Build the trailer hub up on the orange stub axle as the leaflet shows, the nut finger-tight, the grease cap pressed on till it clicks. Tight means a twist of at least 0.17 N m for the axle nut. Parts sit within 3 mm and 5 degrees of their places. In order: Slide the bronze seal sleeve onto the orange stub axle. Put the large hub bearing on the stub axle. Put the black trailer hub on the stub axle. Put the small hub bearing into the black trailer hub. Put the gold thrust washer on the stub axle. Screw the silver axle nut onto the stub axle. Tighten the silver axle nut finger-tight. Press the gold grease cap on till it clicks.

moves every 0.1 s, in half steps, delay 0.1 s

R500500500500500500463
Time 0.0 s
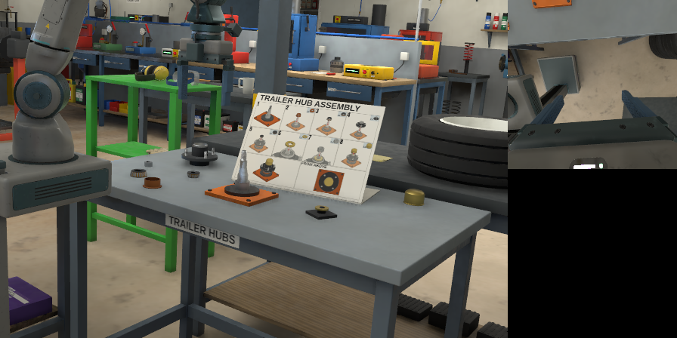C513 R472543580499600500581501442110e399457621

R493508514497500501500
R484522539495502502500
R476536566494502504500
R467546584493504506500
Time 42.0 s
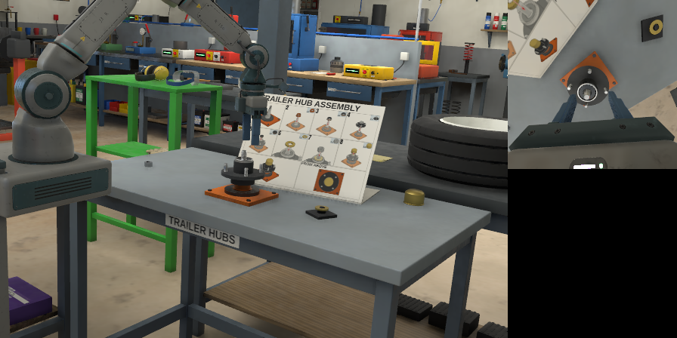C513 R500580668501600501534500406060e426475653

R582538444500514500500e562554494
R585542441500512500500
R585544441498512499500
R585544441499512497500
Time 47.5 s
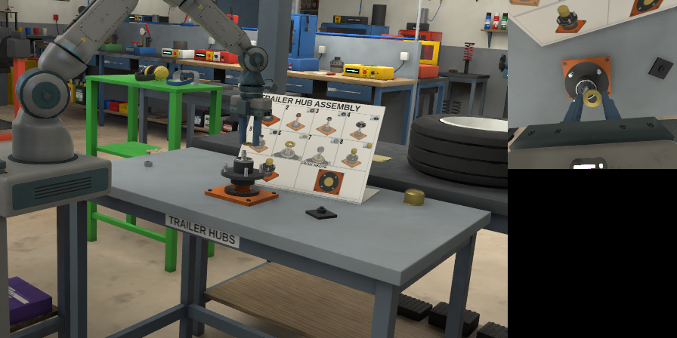C513 R496582670500600500581500442035e426474649

R492520507
R498516504
R500508500
hold
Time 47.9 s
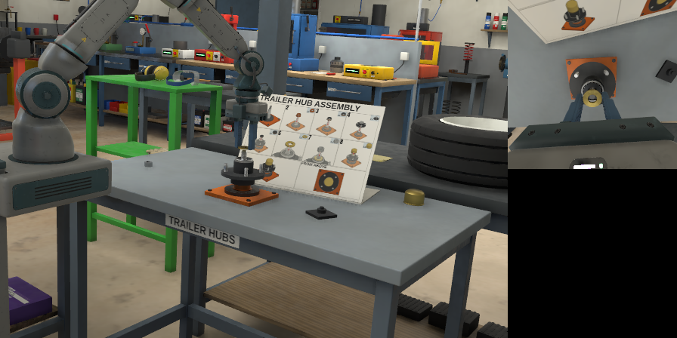C513 R494585672500600501582500443035e426474650

R501500498
hold
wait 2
R502502501
R502506501
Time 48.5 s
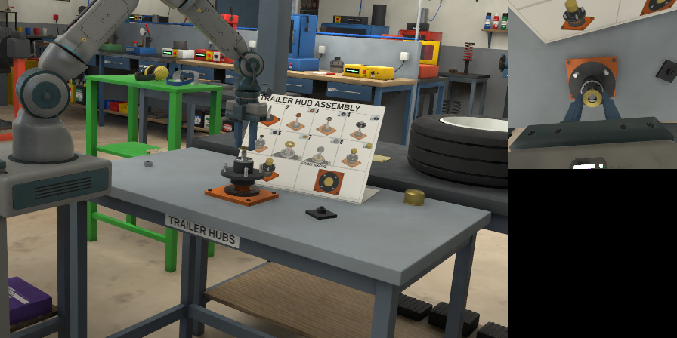C513 R495586671500600501582500443035e426474650

R502510501
R500512500
R498512499
R500512500
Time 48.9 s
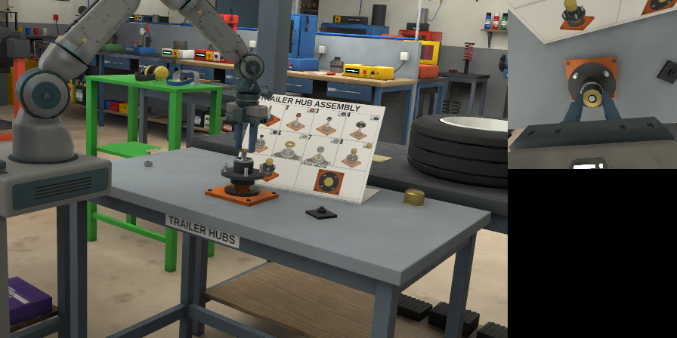C513 R495587672500600501582500443035e427475650

R500512500
R500512500
R501512498
R500512500
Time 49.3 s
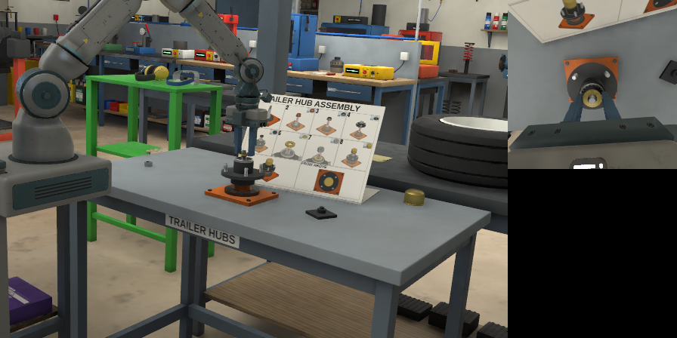C513 R495590672500600501582500443035e428476651

R500510500
R500508500
hold
hold
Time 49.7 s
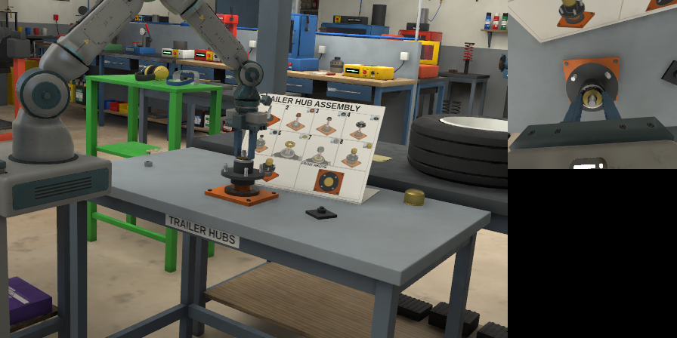C513 R495592672500600501582500443035e429477651

hold
R500500500500500500516
hold
hold
hold
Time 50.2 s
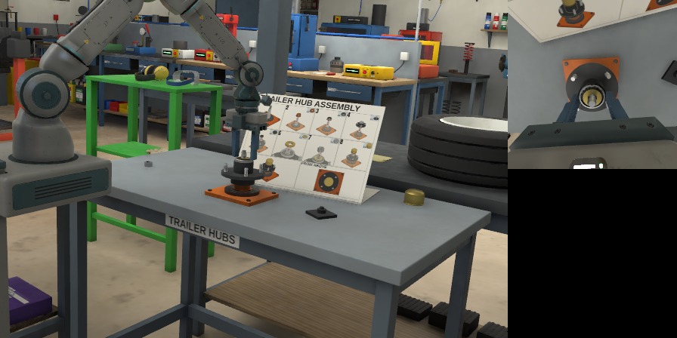C513 R495592672500600501582500443051e429477651

R500484500500496500500
R499456502500490500500e478484499
R491436509500482500500e467474495
R478436523498478499500
R462456539498476499500
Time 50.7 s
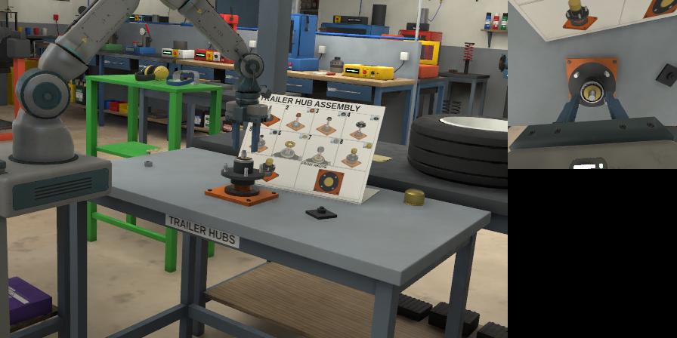C513 R494585672500600501586500449051e426474651

R443486555500476500500
R427510570500474500500
R422522576500474500500
R418528581499474502500
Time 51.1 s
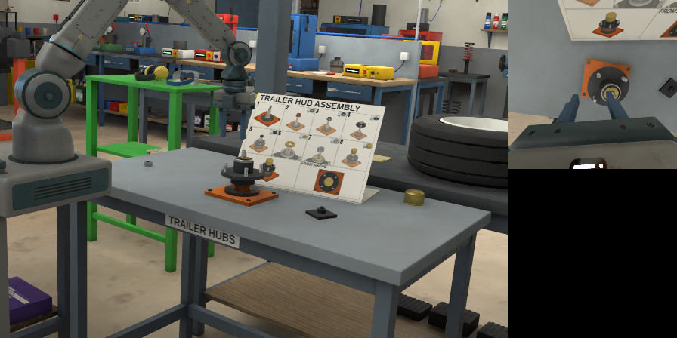C513 R484580682501600501593500464051e418470652

R418530581499474502500
R415530582500474500500
R416530580500474500500
R416530580502474501500
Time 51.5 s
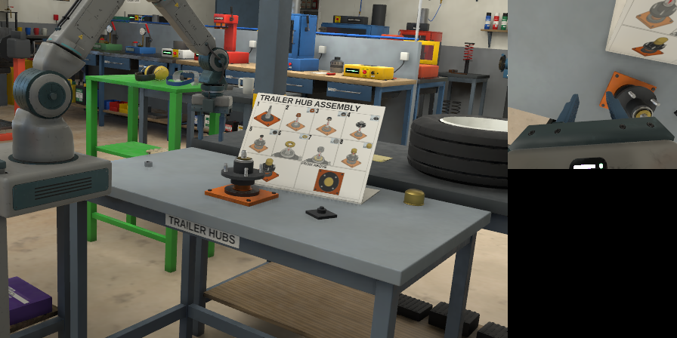C513 R467586698500600500598500482051e413469658

R418530581500474500500
R418530581500476500500
R417530582500476500500
R418530581502474501500
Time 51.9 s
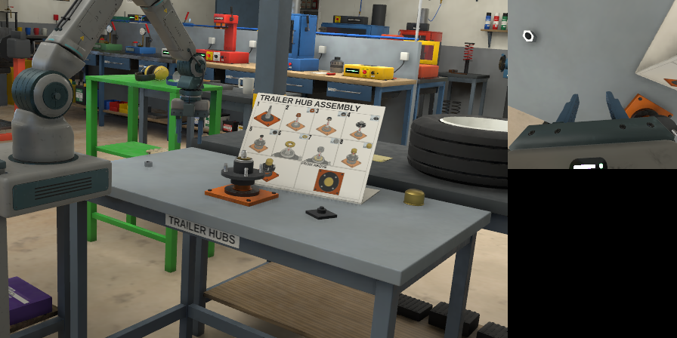C513 R450592715500600500600500500051e409471667

R418530581502474501500
R416530580500474500500
R416530580500474500500
R419532579500476500500
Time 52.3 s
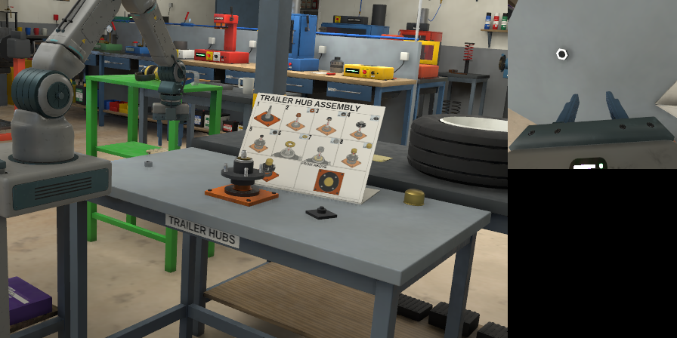C513 R433598731500600500598500518051e405476676

R425536575500478500500
R439540560500482500500
R459540540502486501500
R480532519502492501500
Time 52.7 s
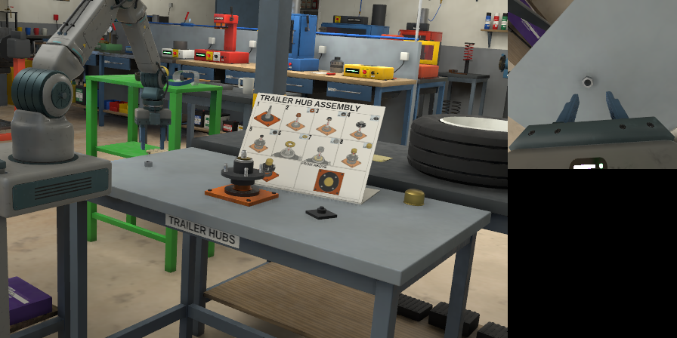C513 R418606745500600500594500533051e400483687

R492524507
R499512502
R500506500
hold
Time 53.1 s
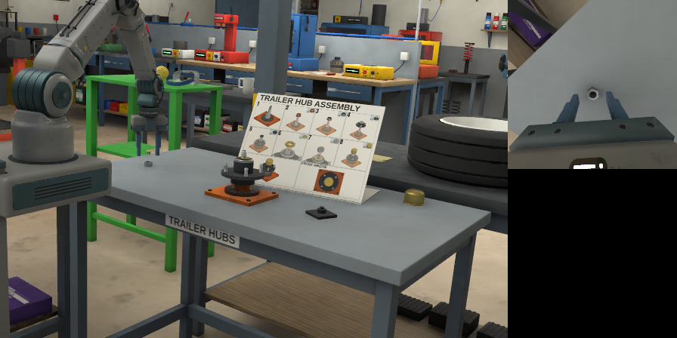C513 R415611748500600500593500536051e400486691

hold
hold
hold
R503516495500498500500
R503532493500496500488
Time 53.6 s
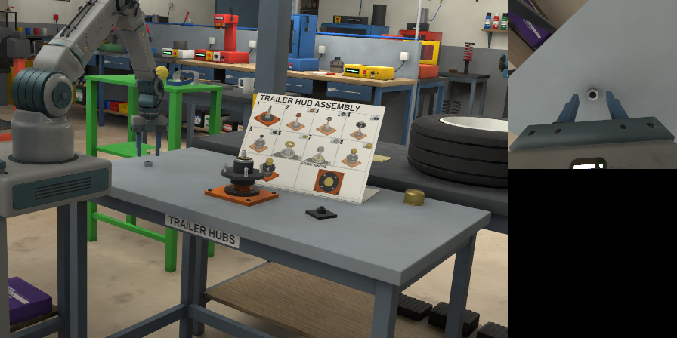C513 R415611748500600501593500536051e400486691

R503540493500496500500
R504532497
R501520498
hold
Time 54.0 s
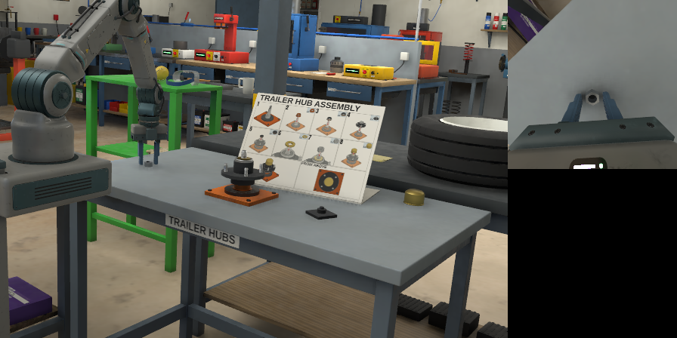C513 R416618747500600501592500538039e402490693

R500500500
R501500498500500500461
hold
hold
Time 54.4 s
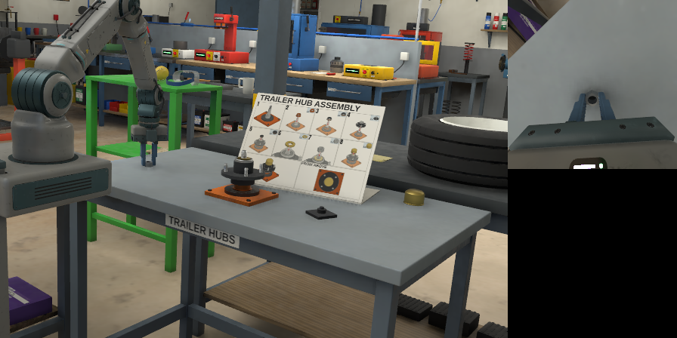C513 R416619747500600501592500538023e402491693

R500500500
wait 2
R497480488500490500500
R496460476500480500500
R501442461500470500500
R508440451498464499500
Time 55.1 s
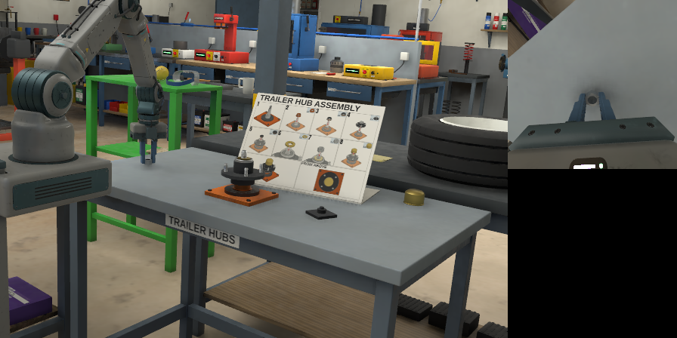C513 R415615745500600501590500544023e402487691

R525442443498460499500
R538446438500460500500
R556454433500462500500
R566460430500462500500
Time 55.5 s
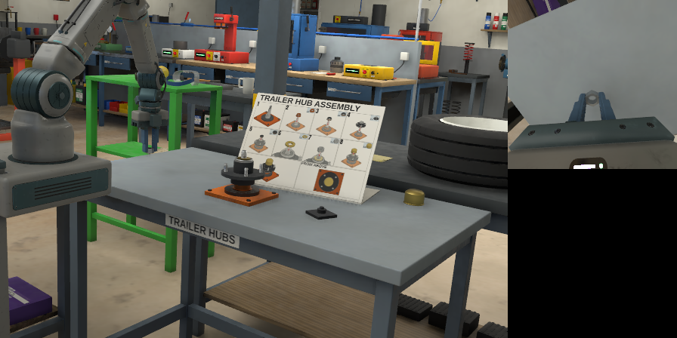C513 R419603734500600501575500567023e405477678

R575466429498462499500
R582470430498462499500
R583474431498462499500
R583476431499460502500
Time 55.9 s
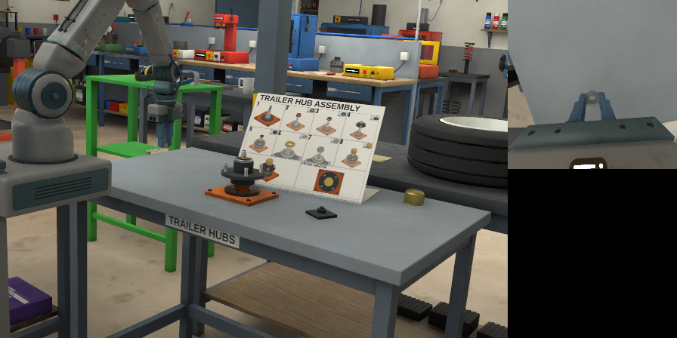C513 R434596720500600500554500584023e412472665

R583476431500460500500
R583474431500460500500
R581474432498462499500
R581476432498462499500
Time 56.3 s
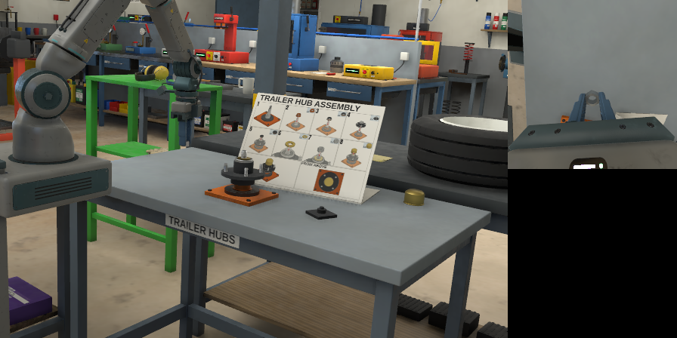C513 R451591706500600500529500596023e419470652

R583476433500460500500
R583476431500460500500
R583474431500460500500
R583476433498460499500e522508457
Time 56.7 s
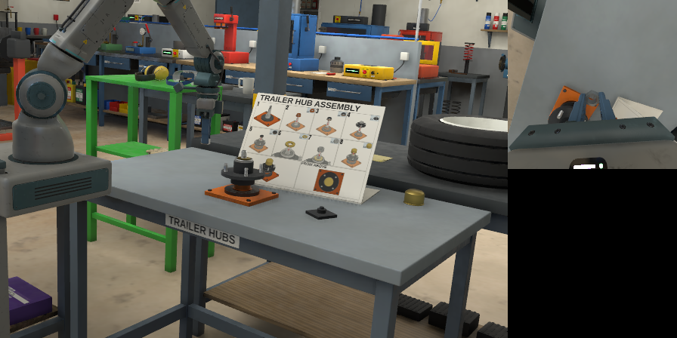C513 R468586693499600500502500600023e424470641

R583476433498460499500e523510460
R580478434500462500500
R574482438500464500500
R562492448500468500500
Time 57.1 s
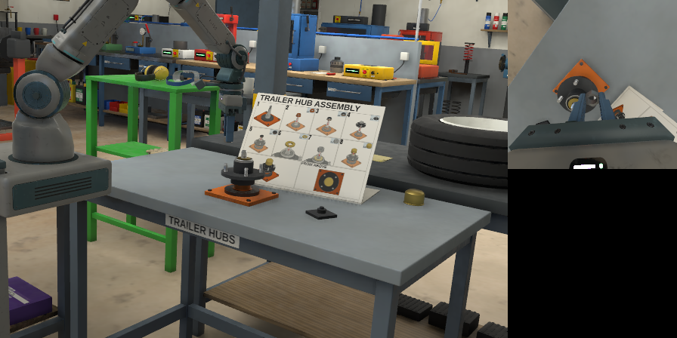C513 R484581679499600500474500597023e429472632

R542508467500478500500
R524520482
R510522494
R502516496
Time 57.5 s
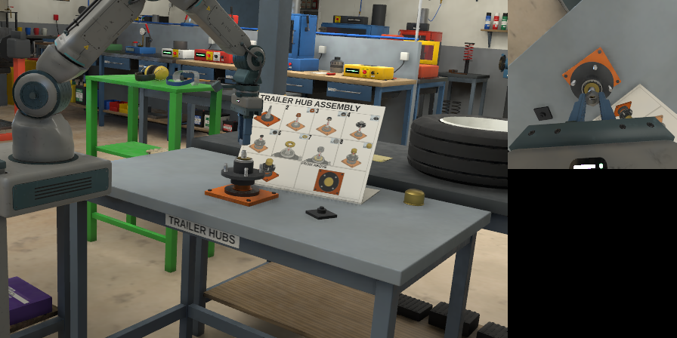C513 R494582671499600500459499591023e434476627

R498508499
hold
hold
R500500500
hold
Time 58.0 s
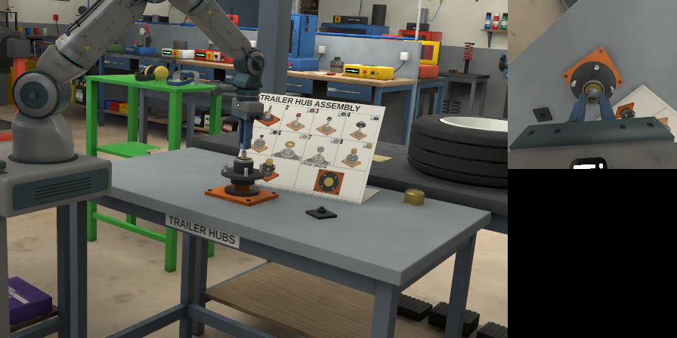C513 R494584671499600500459500591023e435477627

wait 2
R501502503
R503506504500498500500
R501508503
R500510500
R500510500
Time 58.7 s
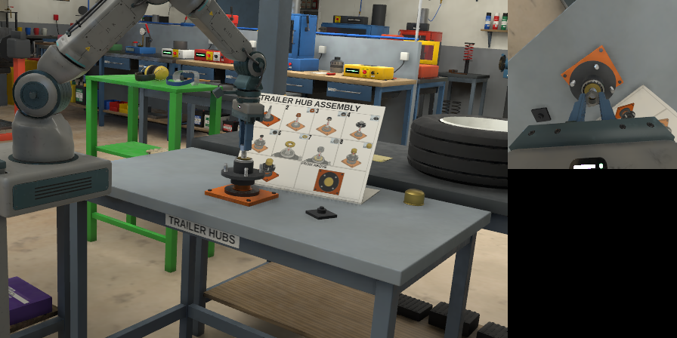C513 R495585672499600500458500591023e436478628

R500510500
R501510498
R501510498
R501510498
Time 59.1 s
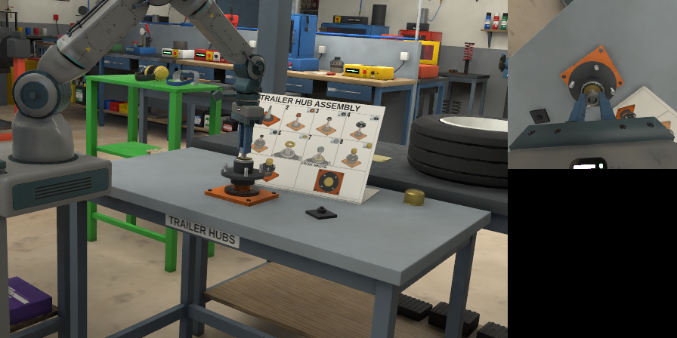C513 R494587672499600500458499591023e437478628

R500512500
R500510500
R503508499
hold
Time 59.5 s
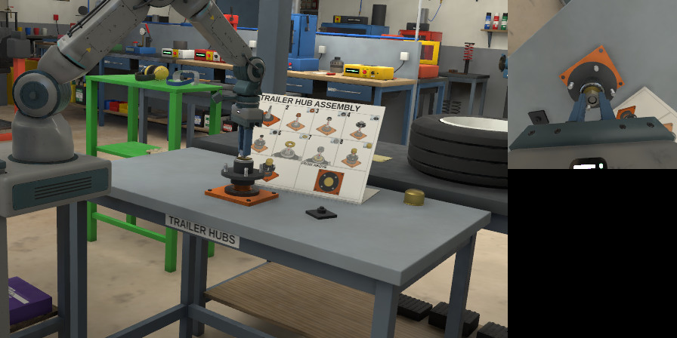C513 R494589672499600500458499591023e438479628

R502500501500500500500
R503500499
hold
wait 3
R503500499499544497500
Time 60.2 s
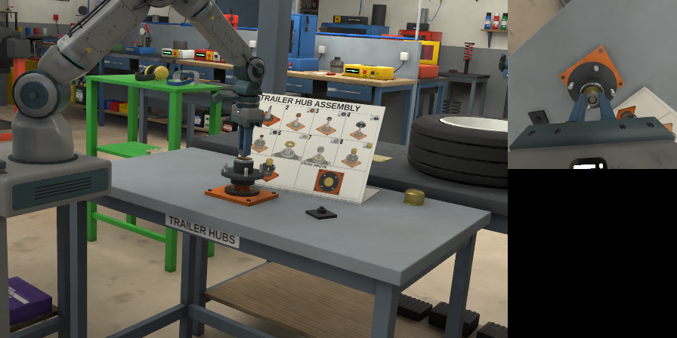C513 R494589672499600500458499591023e438479628

R503500499499588497500
R503500499500612500500
R503500499500614500500
R503500499500614500500
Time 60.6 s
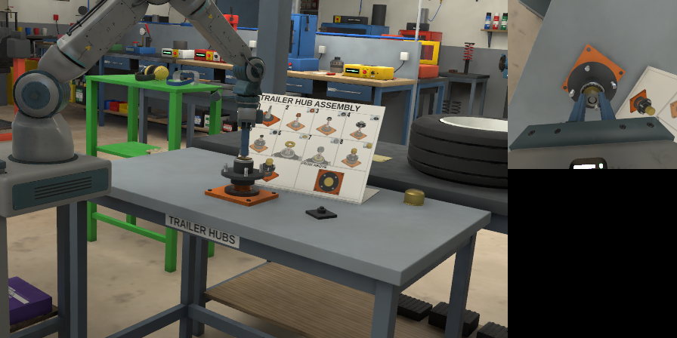C513 R494589672499600501505500600023e436478632

R503500499500614500500
R503500499500614500500
R503500499500614500500
R503500499500614500500
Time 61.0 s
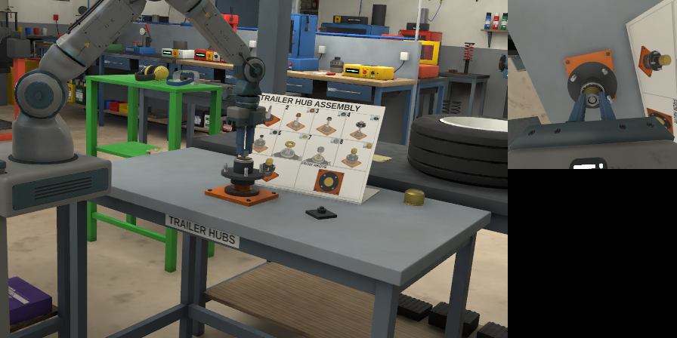C513 R494589672499600501575500566023e433476639

R503500499500614500500
R502500501501614498500
R502500501501614498500
R504500502500614500500
